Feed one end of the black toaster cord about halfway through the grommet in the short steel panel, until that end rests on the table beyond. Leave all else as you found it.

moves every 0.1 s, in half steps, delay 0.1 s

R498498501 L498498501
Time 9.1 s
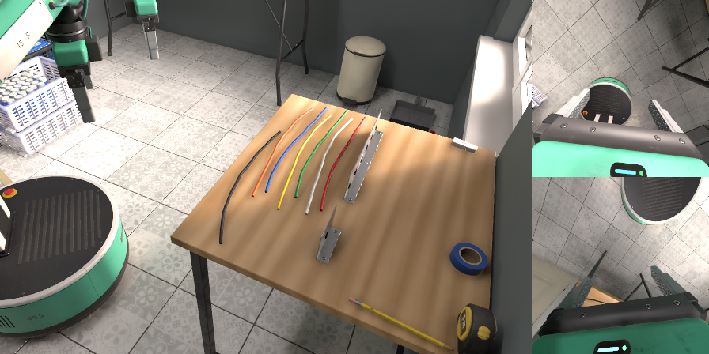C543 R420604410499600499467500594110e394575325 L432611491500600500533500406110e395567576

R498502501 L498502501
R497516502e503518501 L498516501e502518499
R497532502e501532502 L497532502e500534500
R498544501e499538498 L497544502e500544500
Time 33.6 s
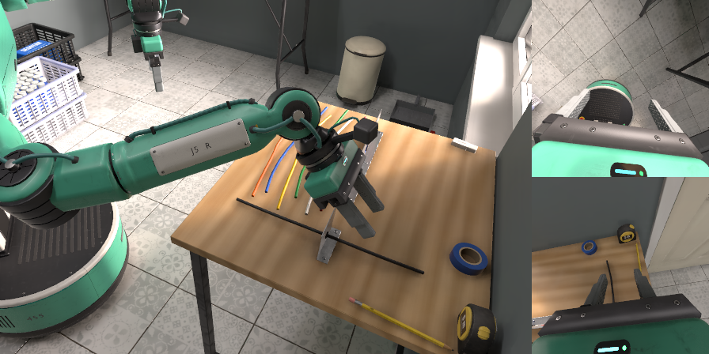C543 R547616350564570469456500410050e423598349 L432634491500600500533500406110e395589576

hold
hold
hold
hold
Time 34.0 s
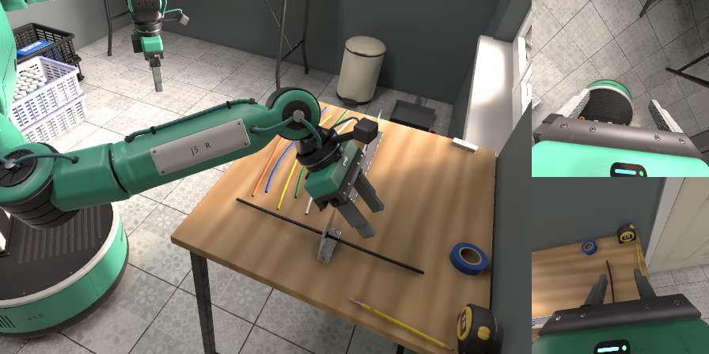C543 R548616350564570469456500410050e423598349 L432634491500600500533500406110e395589576

done
